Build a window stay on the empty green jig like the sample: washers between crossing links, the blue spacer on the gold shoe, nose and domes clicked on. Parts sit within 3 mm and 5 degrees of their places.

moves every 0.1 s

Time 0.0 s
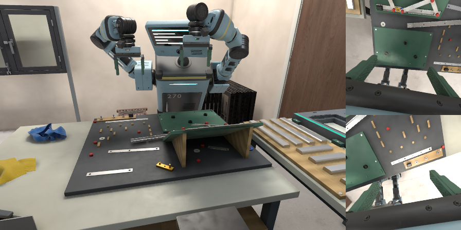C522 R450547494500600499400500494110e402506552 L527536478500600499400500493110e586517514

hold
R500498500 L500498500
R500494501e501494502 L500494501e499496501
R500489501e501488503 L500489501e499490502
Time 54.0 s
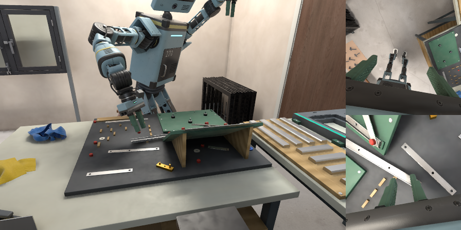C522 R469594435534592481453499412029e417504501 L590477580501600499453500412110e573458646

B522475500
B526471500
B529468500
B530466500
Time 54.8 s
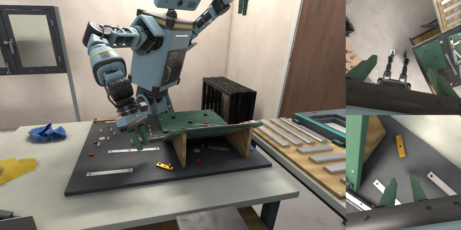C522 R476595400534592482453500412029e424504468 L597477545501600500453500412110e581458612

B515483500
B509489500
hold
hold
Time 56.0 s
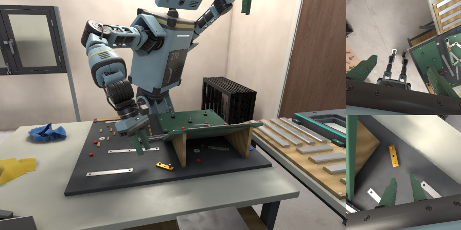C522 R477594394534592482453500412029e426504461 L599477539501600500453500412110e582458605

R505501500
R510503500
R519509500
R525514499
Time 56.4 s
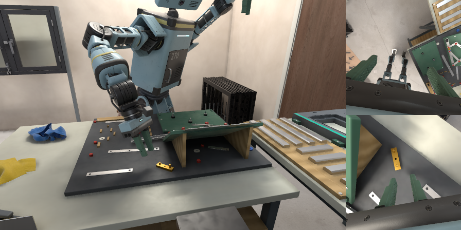C522 R482596394534592482453500412029e428506460 L599477539501600500453500412110e582458605

R522515498
R513512498500499500500
R506506499
R502502500500500500500
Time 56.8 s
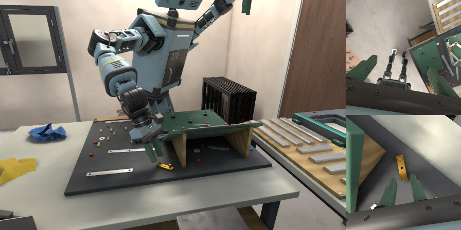C522 R488601393534592482454500411029e432511458 L599477539501600500453500412110e582458605

hold
hold
R502505499
R504511498
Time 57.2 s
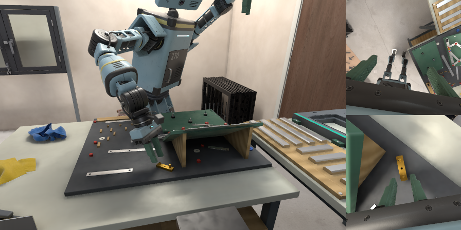C522 R489602393534592482453500412029e433512458 L599477539501600500453500412110e582458605

R504512498
R503509498500501500500
R502507499
R501506499
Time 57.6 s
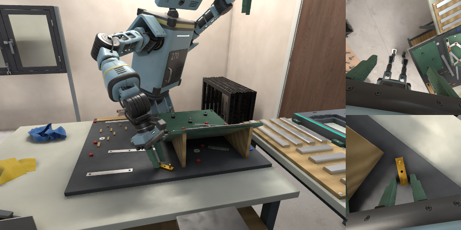C522 R490606392534592482453500412029e435515457 L599477539501600500453500412110e582458605

hold
hold
R500500500500500500471
hold
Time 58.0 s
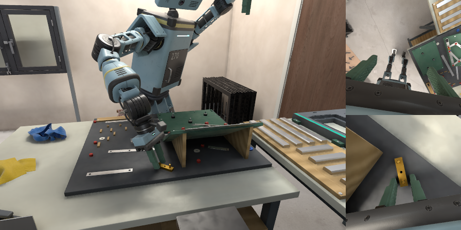C522 R490607392534592482453500412021e436516457 L599477539501600500453500412110e582458605

hold
hold
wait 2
R494500502
R486499504
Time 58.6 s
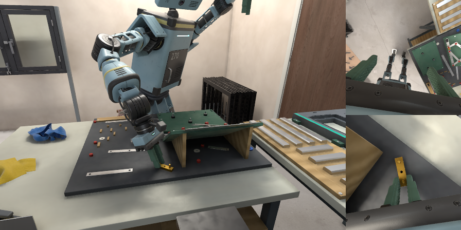C522 R490607393534592482453500412015e435515457 L599477539501600500453500412110e582458605

R476499507
R470500509
R467500510
R467500510
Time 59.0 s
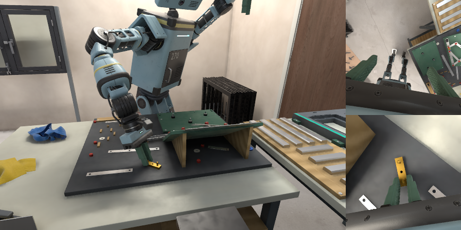C522 R478607396534592482453500412015e429509459 L599477539501600500453500412110e582458605

R467500510
R467500510500499500500
R467500509
R469500509
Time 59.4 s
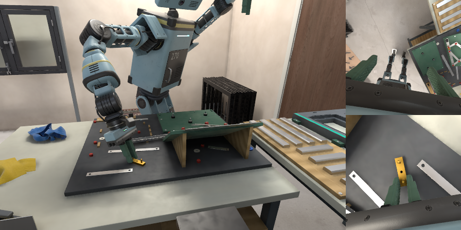C522 R464607401534592482454500411015e424503462 L599477539501600500453500412110e582458605

R475500507
R483500506
R491500503
hold
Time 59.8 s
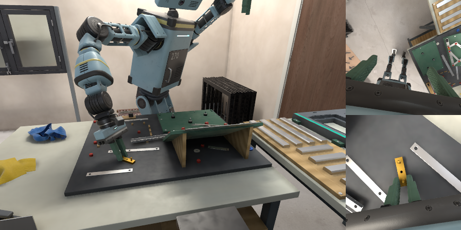C522 R456607403534592482454500411015e422500464 L599477539501600500453500412110e582458605

hold
hold
R501499500500500500510
hold
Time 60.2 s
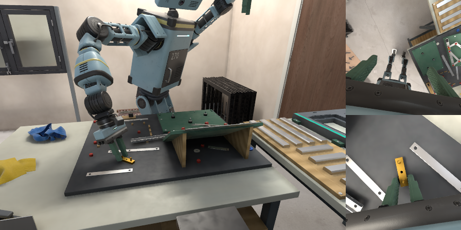C522 R456607403534592482454500411025e422500464 L599477539501600500453500412110e582458605

R500500500
hold
R499499500
R497490502500499501500
R495481507500497502500
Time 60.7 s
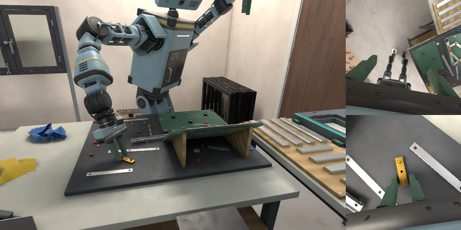C522 R455606403533593483454500411025e421499464 L599477539501600500453500412110e582458605

R499476520499493504500
R508477533499489506503
R517484541499488507500
R523493543499488507500
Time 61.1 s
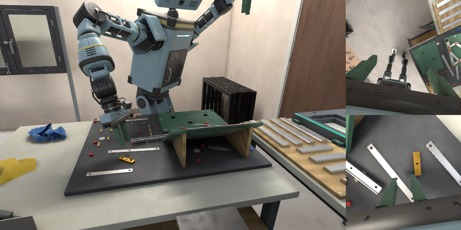C522 R457597413529595485465495406028e420486468 L599477539501600500453500412110e582458605

R527499543500488507500
R529501542500487507500e524481493
R533501540501487507500e525485492
R536501537501488506500e527492490
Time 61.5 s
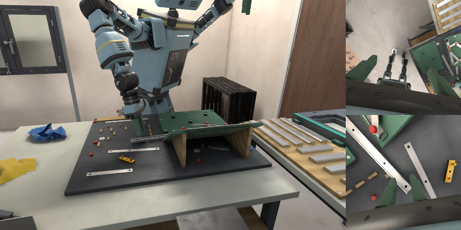C522 R471596434520597489486492401028e430476465 L599477539501600500453500412110e582458605

R539501533501488506500e518503490
R543501528501487506500
R545501523501487506500
R544502519501488506500
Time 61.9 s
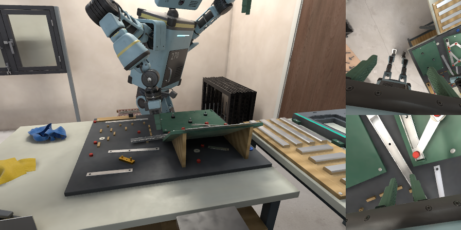C522 R487596445513599493503492400028e436482461 L599477539501600500453500412110e582458605

R538500513501490504500
R530500508501492503500
R526500506501493503500
R524501506501493503500
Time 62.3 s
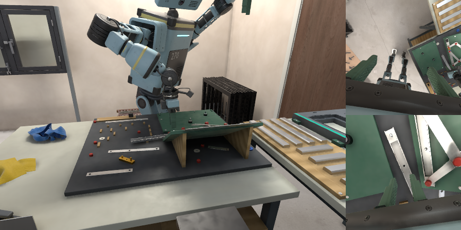C522 R504597451507600496519495402028e434502457 L599477539501600500453500412110e582458605

R524501506501494502500e494578507
R526502506501494503500e507576509
R529501507501493503500
R526504506501493503500
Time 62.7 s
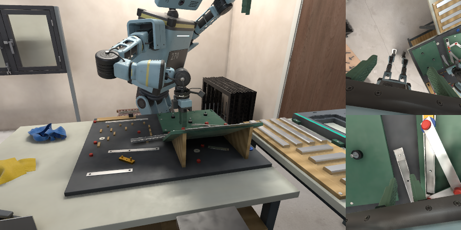C522 R513597453504600499527498404028e436533460 L599477539501600500453500412110e582458605

R520509504501494502500
R512510502500496502500
R505506501500498501500
hold
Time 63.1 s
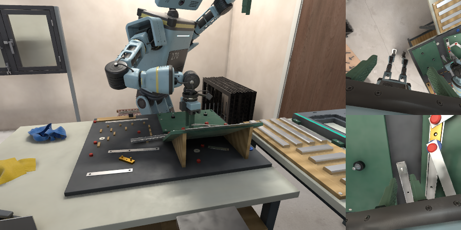C522 R521600454500600500534500406028e444542462 L599477539501600500453500412110e582458605

hold
hold
hold
R502504499
R503509499499501500500
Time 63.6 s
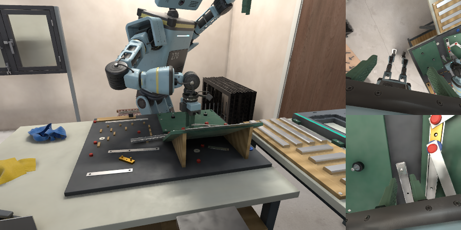C522 R521601454500600500534500406028e444542462 L599477539501600500453500412110e582458605

R502510499
R501509500500501500500
R500509500
R500510500
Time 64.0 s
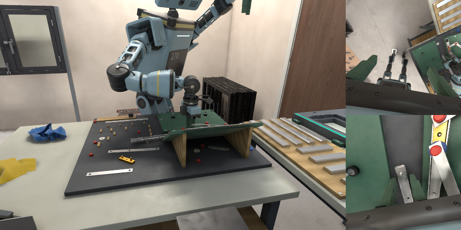C522 R521606454500600500533499406028e445545463 L599477539501600500453500412110e582458605

R500509500
R500507500
hold
hold
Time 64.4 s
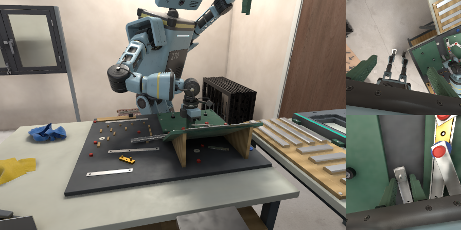C522 R521608454500600499533499406028e445546463 L599477539501600500453500412110e582458605

R500500500500500500471
hold
hold
hold
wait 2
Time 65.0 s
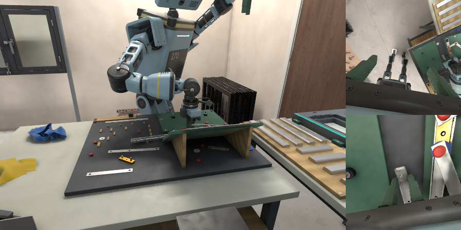C522 R521608454500600499533499406022e445546463 L599477539501600500453500412110e582458605

Re500495497
Re501486493
Re502481490
Re501481491
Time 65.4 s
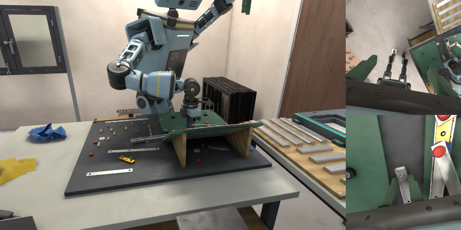C522 R522608454500600499533499406022e445541461 L599477539501600500453500412110e582458605

Re503482491
Re503482492
Re504484493
Re503486495
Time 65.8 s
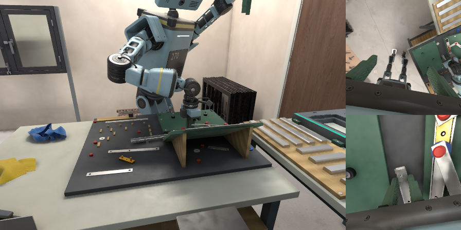C522 R522608454501600499533499406022e447534457 L599477539501600500453500412110e582458605

Re504487495
Re504487495
Re504488496
R499501500e503490497
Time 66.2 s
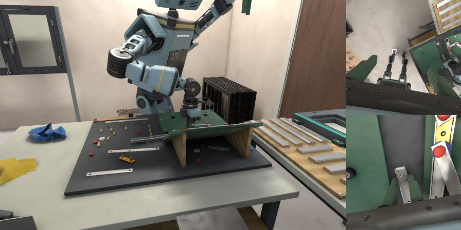C522 R522608454501600499533499406022e448528455 L599477539501600500453500412110e582458605

Re504490497
Re505489496
hold
Re504491497
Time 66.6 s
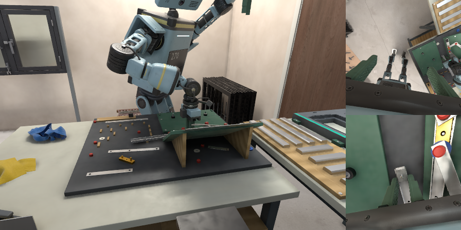C522 R522608454501600499533499406022e450524454 L599478539501600500453500412110e582458605

Re505489497
Re504491498
Re505491498
Re504491498
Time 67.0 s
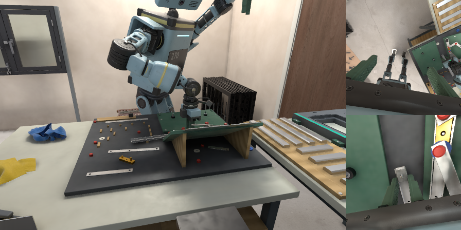C522 R522608454501600499533499406022e452520453 L599477539501600500453500412110e582458605

hold
hold
R499489501
R497477501500501500500
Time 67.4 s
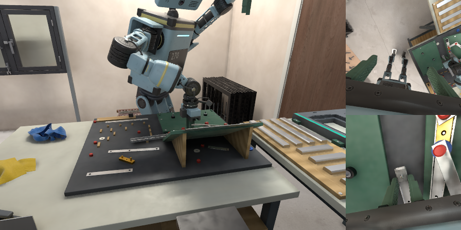C522 R521607454501600500533499406022e451518453 L599478539501600500453500412110e582458605

R494469499500504499500
R490467495501508497500
R491469482501512495500
R492473470501515494500
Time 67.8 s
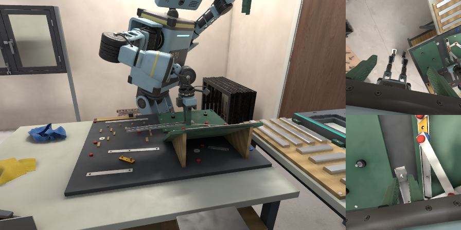C522 R518595452505600500525499403022e442513454 L599477539501600500453500412110e582458605

R490476463501516494500
R487477460501516494500
R484477458500516494500
R481478459500516494500
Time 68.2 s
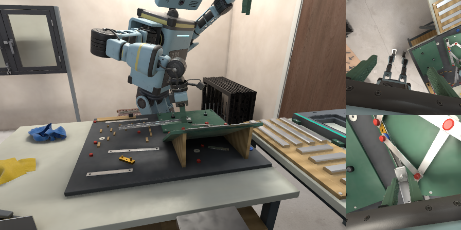C522 R512583434516599499498499400022e433509458 L599477539501600500453500412110e582458605

R478479459499517494500
R475479459499517494500e481496509
R473480460498516494500e481499509
R471480461498516494500
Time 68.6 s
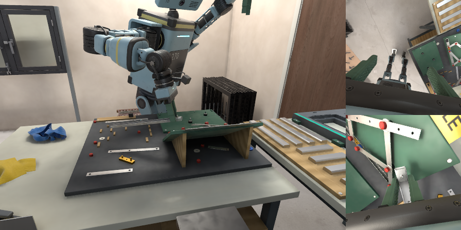C522 R501574417525597493473500404022e424507462 L599478539500600500453500412110e582459605

R469480462498516494500
R466483465498516495500
R465482466497516495500
R463481467496516495500
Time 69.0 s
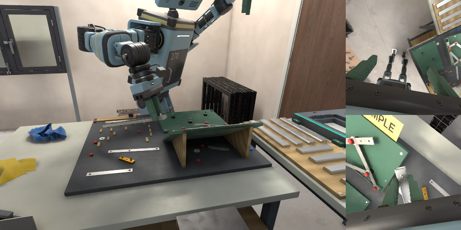C522 R487566401531593483451500413022e417506467 L599477539501600500453500412110e582458605

R461481469496515495500e486502510
R459482471496515495500
R458483472496516495500
R456484475496516496500
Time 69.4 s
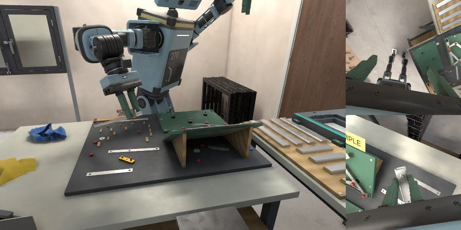C522 R469559388533589469432500427022e411506471 L599477539501600500453500412110e582458605

R455482477495516496500
R454482479495516496500
R453482481494517496500
R451483484494517497500
